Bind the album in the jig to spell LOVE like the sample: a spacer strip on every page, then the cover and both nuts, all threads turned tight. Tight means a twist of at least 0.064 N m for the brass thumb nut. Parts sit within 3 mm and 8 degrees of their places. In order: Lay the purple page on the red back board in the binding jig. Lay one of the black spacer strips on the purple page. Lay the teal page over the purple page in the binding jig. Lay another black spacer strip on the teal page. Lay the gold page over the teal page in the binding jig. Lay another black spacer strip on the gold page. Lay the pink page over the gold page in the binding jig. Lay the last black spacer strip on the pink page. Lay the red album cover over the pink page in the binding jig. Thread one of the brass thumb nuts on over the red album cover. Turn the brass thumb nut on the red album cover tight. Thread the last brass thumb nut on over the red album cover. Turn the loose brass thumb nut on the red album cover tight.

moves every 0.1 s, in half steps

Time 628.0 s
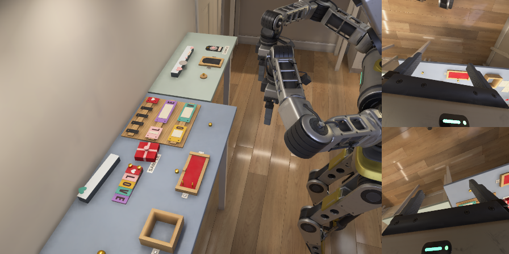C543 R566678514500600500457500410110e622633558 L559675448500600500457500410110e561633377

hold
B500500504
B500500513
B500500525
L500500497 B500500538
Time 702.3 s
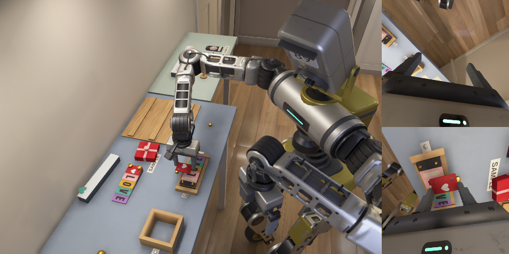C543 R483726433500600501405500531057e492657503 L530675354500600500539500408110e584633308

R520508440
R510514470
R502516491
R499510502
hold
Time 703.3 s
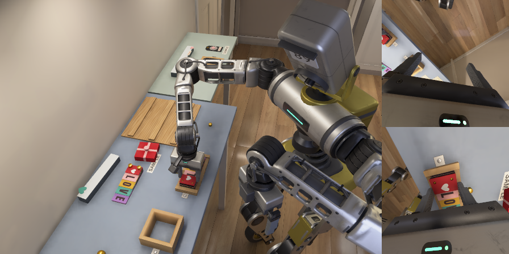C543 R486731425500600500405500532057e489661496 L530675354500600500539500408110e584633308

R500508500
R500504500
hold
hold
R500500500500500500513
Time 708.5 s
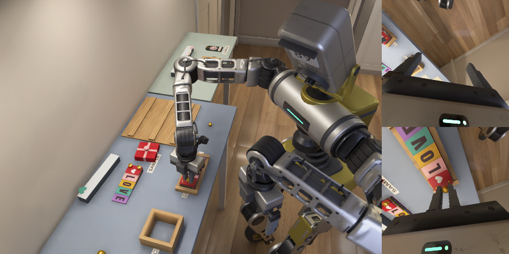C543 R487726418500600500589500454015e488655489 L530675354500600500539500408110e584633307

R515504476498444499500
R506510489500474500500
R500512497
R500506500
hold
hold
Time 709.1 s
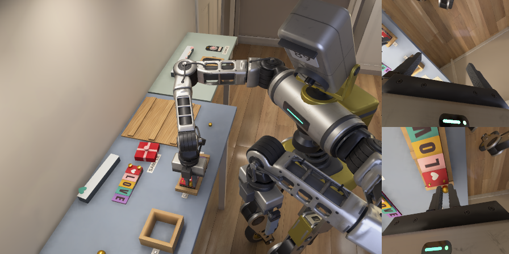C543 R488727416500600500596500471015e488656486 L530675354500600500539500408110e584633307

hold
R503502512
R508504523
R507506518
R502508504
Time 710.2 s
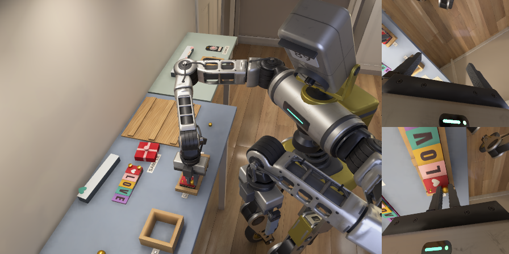C543 R489730419500600500596500470015e488658489 L530675354500600500539500408110e584633307

R500500500499600502500
R500500500500616500500
R500500500500616500500e500502500
R500500500500616500500
R500500500500616500500
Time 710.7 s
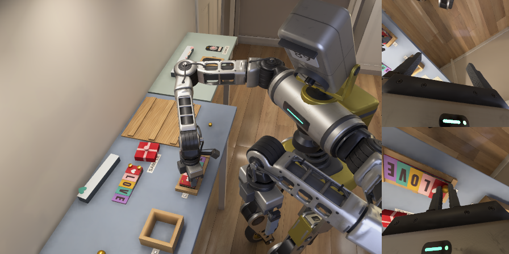C543 R489730419500600500533500406015e488659489 L530675354500600500539500408110e584633307

R500500500500618500500
R500500500500618500500e500502500
R500500500500618500500
R500500500500618500500
R500500500500616500500
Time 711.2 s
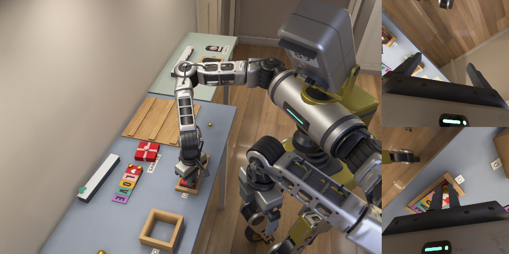C543 R489730419500600500422500438015e488661489 L530675354500600500539500408110e584633307

R500500500500616500500
R500500500500618500500e500502503
R500500500500618500500
R500500500500618500500
R500500500500618500500
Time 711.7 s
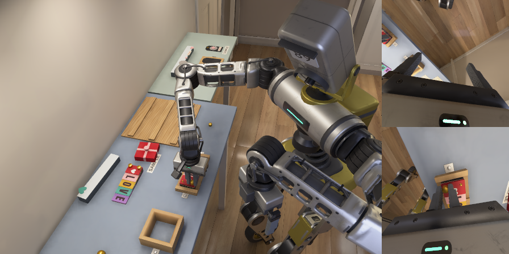C543 R489730419500600500410500543015e488663490 L530675354500600500539500408110e584633307

R500500500500616500500
R500500500500616500500e500502503
R500500500500618500500
R500500500500618500500
R500500500500618500500
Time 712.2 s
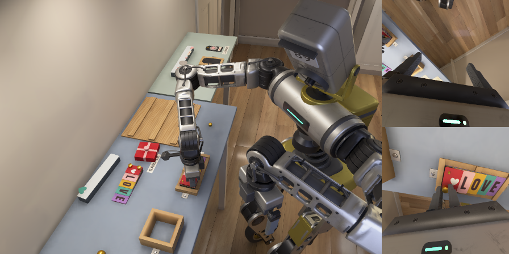C543 R489730419500600500500500600015e489665490 L530675354500600500539500408110e584633307

R500500500500616500500
R500500500500616500500
R500500500500610500500e502506501
R500498500500568500500
R500500500500524500500
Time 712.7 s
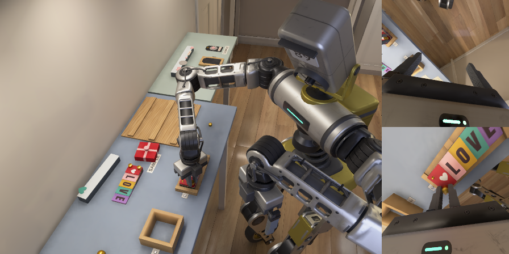C543 R489730419500600500582500558015e489667491 L530675354500600500539500408110e584633307

hold
hold
R500498500500450500510
R500498500500400500508
R500500500500384500500
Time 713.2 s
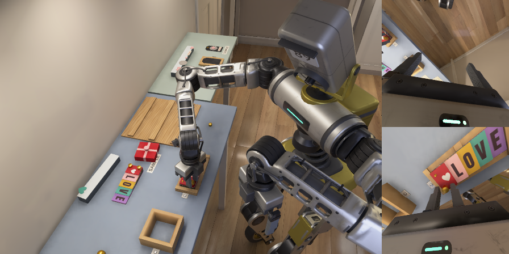C543 R489730419500600500557500582023e489666491 L530675354500600500539500408110e584633307

R500500500500382500500e497484500
R500500500500382500500
R500500500500384500500
R500500500500384500500
R500500500500382500500
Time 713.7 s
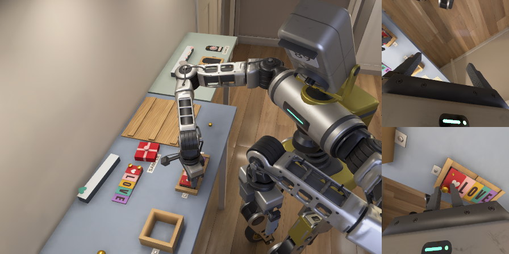C543 R489730419500600500451500587023e489664490 L530675354500600500539500408110e584633307

R500500500500382500500
R500500500500382500500
R500500500500382500500e498486499
R500500500500384500500
R500500500500384500500
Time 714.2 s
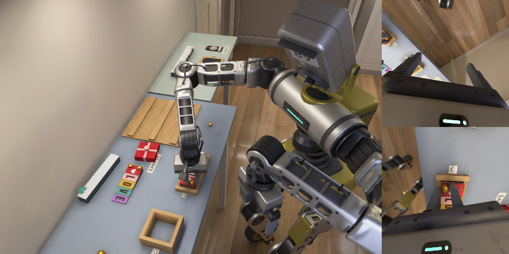C543 R489730419500600500400500493023e488661490 L530675354500600500539500408110e584633307

R500500500500382500500
R500500500500382500500
R500500500500382500500
R500500500500384500500
R500500500500384500500e499488494
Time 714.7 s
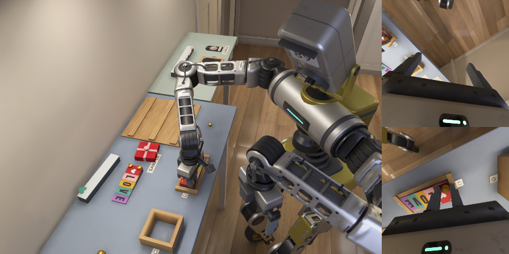C543 R489730419500600500463500407023e488660490 L530675354500600500539500408110e584633307

R500500500500382500500
R500500500500382500500
R499500502500384500500
R499500502500384500500
R500500500502382501500
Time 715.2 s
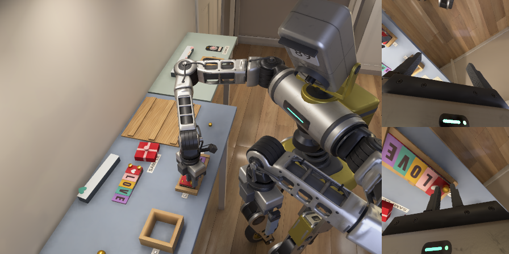C543 R489730419500600500559500419023e488658489 L530675354500600500539500408110e584632307

R500500500502390501500
R500500500500432500500
hold
R500500500500496500500
hold
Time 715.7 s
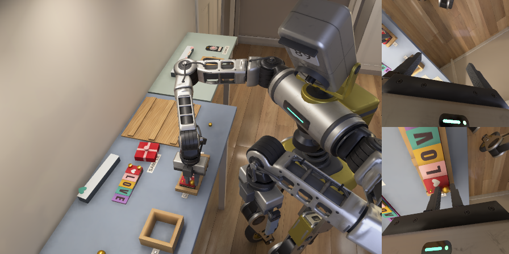C543 R489730419500600500596500471023e488658489 L530675354500600500539500408110e584632307

hold
R500500500500552500488
R500500500500600500500e500500497
R500500500500616500500
R500500500500618500500
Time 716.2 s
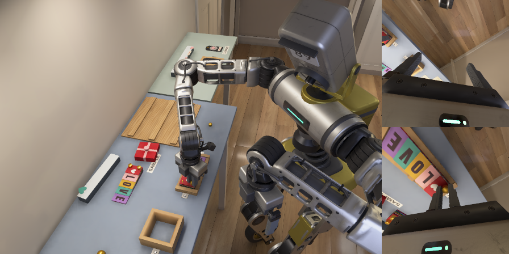C543 R489730419500600500563500422015e488658489 L530675354500600500539500408110e584633307

R499500502500618500500
R499500502500618500495
R500500500500618500500e500504500
R500500500500616500500
R500500500500616500500
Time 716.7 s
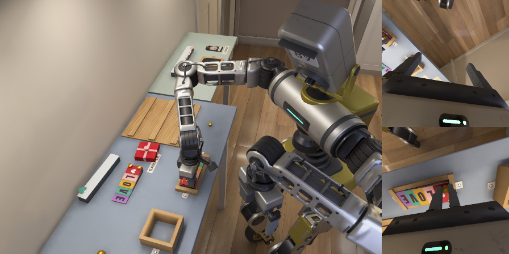C543 R489730419500600500457500410015e488660489 L530675354500600500539500408110e584633307

R499500502500618500500
R499500502500618500500e500502503
R500500500500618500500
R500502500500618500500
R500500500500616500500
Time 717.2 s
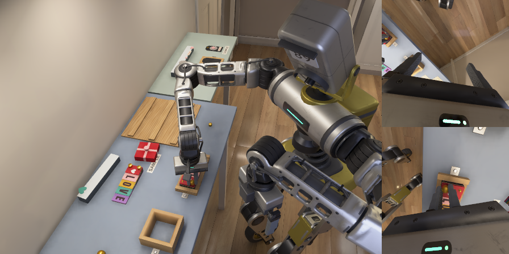C543 R489730419500600500400500500015e488662490 L530675354500600500539500408110e584633307

R500500500500616500500
R500500500500618500500e501504498
R502500501502618501500
R500502500500618500500
R500502500500618500500
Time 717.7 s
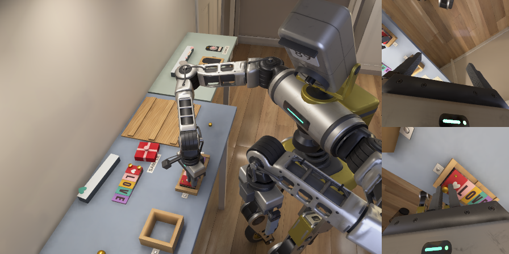C543 R489730419500600500457500590015e489664490 L530675354500600500539500408110e584633307

R500500500500616500500e500504500
R500500500500616500500
R500500500500618500500
R500500500500618500500
R500500500500610500500
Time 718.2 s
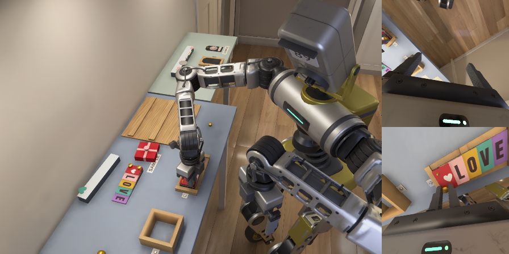C543 R489730419500600500553500585015e489666491 L530675354500600500539500408110e584633307

R500500500500568500500
hold
hold
R500500500500500500500
hold
R500500500500492500510
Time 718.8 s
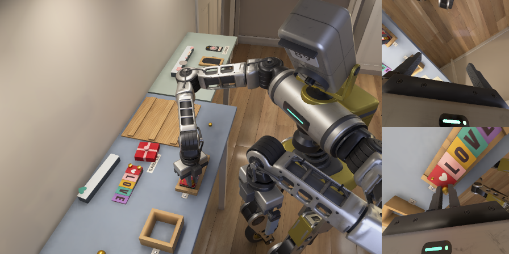C543 R489730419500600500583500556015e489667491 L530675354500600500539500408110e584633307

R500500500500450500508e498490499
R500500500500406500500
R500500500500386500500
R500500500500384500500
R500500500500384500500
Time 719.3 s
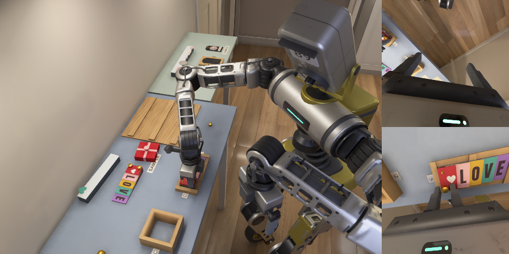C543 R489730419500600500515500599023e489665491 L530675354500600500539500408110e584633307

R500500500500382500500e498488496
R500500500500382500500
R500500500500382500500
R500500500500382500500
R500500500500384500500
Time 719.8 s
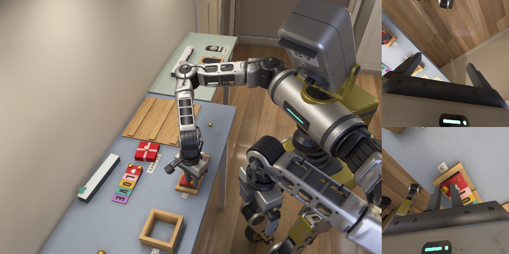C543 R489730419500600500417500556023e488663490 L530675354500600500539500408110e584633307

R500500500500384500500
R500500500500382500500e498488496
R500500500500382500500
R500500500500382500500
R500500500500384500500
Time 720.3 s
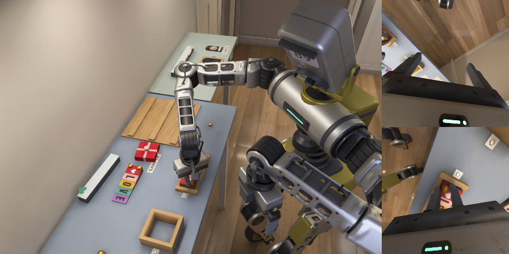C543 R489730419500600500413500450023e488661490 L530675354500600500539500408110e584633307

R500500500500384500500
R500500500500382500500e499490494
R500500500500382500500
R500500500500382500500
R500500500500384500500
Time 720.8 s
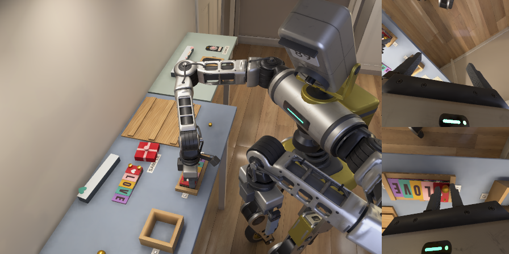C543 R489730419500600500507500400023e488659489 L530675354500600500539500408110e584633307

R500500500500384500500
R500500500500382500500
R500500500500382500500
R500500500502392501500e498488499
R500500500502432501500
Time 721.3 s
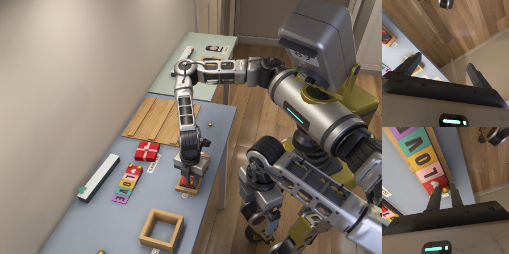C543 R489730419500600500588500452023e488658489 L530675354500600500539500408110e584633307

R500498500500476500500
hold
hold
R500502500500550500488
R500502500500600500500
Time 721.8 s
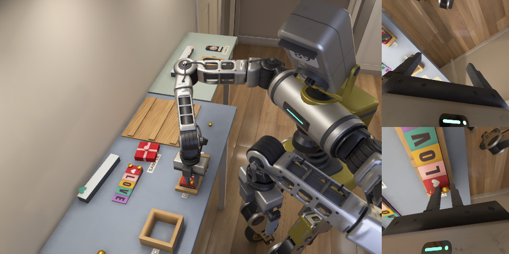C543 R489730419500600500590500457022e488658489 L530675354500600500539500408110e584633307

R500500500500616500500
R500500500500618500500
R500500500500618500500e500502500
R500500500500618500495
R500500500500618500500
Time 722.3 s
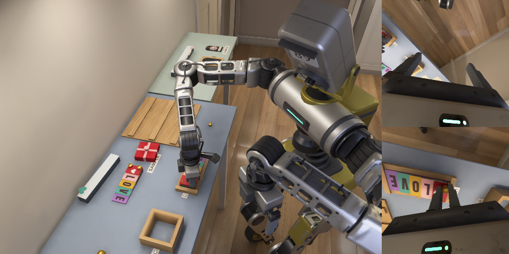C543 R489730419500600500500500400015e488659489 L530675354500600500539500408110e584633307

R499500502500618500500
R499500502500616500500
R499500502500616500500e500500503
R499500502500618500500
R499500502502618501500
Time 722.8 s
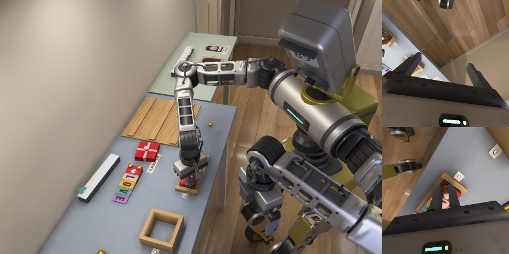C543 R489730419501600500410501456015e488661490 L530675354500600500539500408110e584633307

R500500500502618501500
R502500501500618500500
R502500501500618500500
R499502502500616500500
R499502502502616501500e500500500
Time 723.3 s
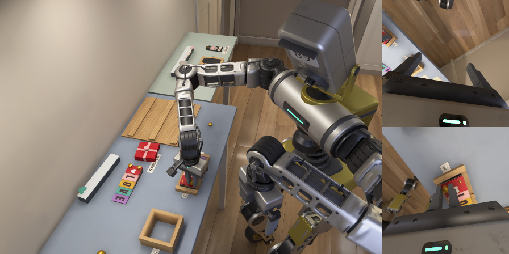C543 R489730419500600500422501562015e489664490 L530675354500600500539500408110e584633307

R502500501500618500500
R502500501500618500500
R502500501501616498500
R500500500501616498500
R500500500500618500500
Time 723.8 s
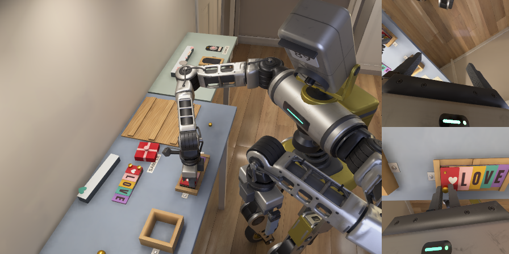C543 R489730419500600500522500598015e489666491 L530675354500600500539500408110e584633307

R500500500500618500500
R500500500500610500500e501506498
R500500500500568500500
hold
hold
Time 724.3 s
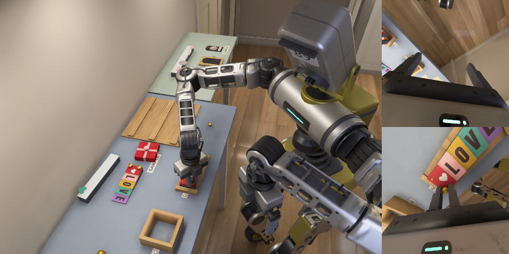C543 R489730419500600499583501556015e489667491 L530675354500600500539500408110e584633307

R500500500500500500500
hold
R500500500500492500510
R500500500500450500508
R500500500500406500500
R500500500500388500500
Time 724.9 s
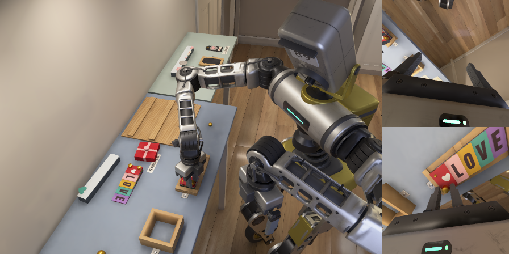C543 R489730419500600500556500583023e489667491 L530675354500600500539500408110e584633307

R500500500500384500500e497484498
R500500500500382500500
R500500500500382500500
R500500500500382500500
R500500500500382500500
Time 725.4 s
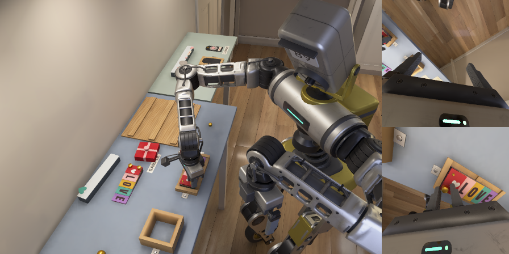C543 R489731419500600500450500587023e489664490 L530675354500600500539500408110e584633307

R500500500500384500500
R500500500500384500500
R500500500500382500500e498486496
R500500500500382500500
R500500500500382500500
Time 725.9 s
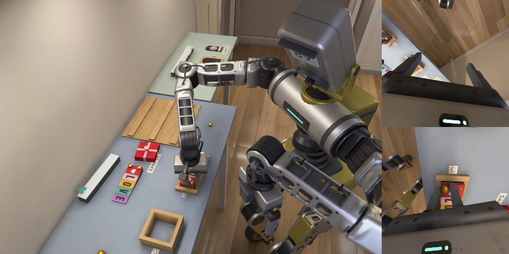C543 R489730419500600500400500493023e488661489 L530675354500600500539500408110e584633307

R500500500500382500500
R500500500500384500500
R500500500500384500500
R500500500500382500500
R500500500500382500500e499488502
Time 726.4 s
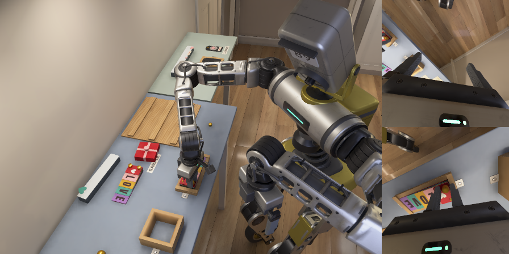C543 R489731419499600500463500407023e488660489 L530675354500600500539500408110e584633307

R500500500501384498500
R500498500501384498500
R500500500500382500500
R500500500500382500500
R500500500500382500500e500492497
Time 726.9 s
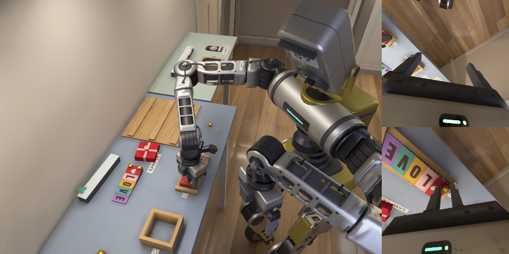C543 R489730419500600500568500427023e488659489 L530675354500600500539500408110e584633307

R500500500500392500500
R500500500500434500500
R500500500500476500500
hold
R500500500
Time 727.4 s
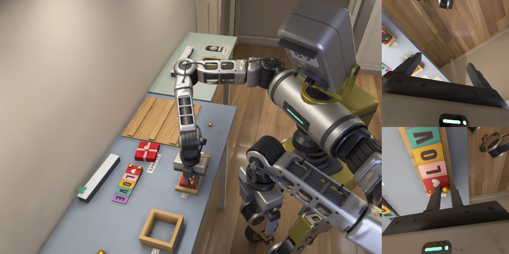C543 R489730419500600500596500471023e488658489 L530675354500600500539500408110e584633307

R500500500500510500488
R500500500500550500500
R500500500500594500500
R500500500500614500500e500500500
R500500500500618500495
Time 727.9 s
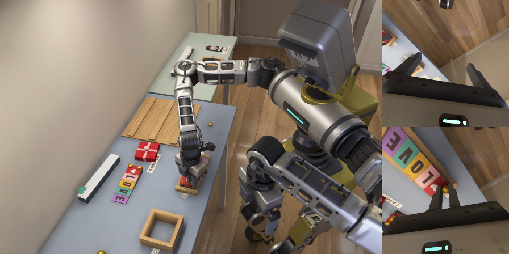C543 R489730419500600500563500422015e488658489 L530675354500600500539500408110e584633307

R500500500500618500500
R499500502500616500500
R499500502500616500500
R499500502500618500500
R500500500500618500500e500502500
